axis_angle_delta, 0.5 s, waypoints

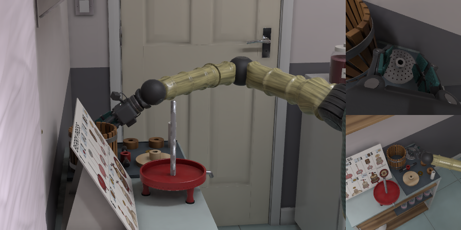R 762 -633 83, 77 -28 -57, -33 -94 1, 60. Camera 1325 1150 685, -41 -87 -28, -90 43 1

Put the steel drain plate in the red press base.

position: 2.4 -0.9 -3.8
